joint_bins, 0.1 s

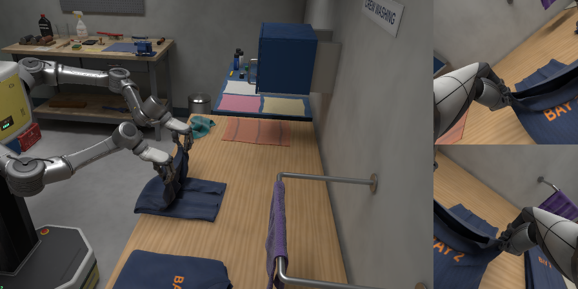R joints 65 36 -66 87 28 -72 75, 806 -112 974, 17 -2 -98, 98 -9 17, 0, tips 16 38 135, 25 52 135, 9 55 137, -11 52 132. L joints 72 39 -76 83 37 -56 70, 830 103 976, 18 -2 -98, -98 9 -18, 0, tips 16 -39 135, 25 -52 135, 9 -54 136, -11 -51 131. Torso joints 743. Base. Camera 1129 -1133 1749, -11 85 -51, 99 13 1

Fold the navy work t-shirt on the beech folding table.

126 129 129 134 127 125 130 1 128 128 128 128 128 128 128 128 128 128 128 128 126 130 129 134 126 125 130 0 128 128 128 128 128 128 128 128 128 128 128 128 128 134 128 128
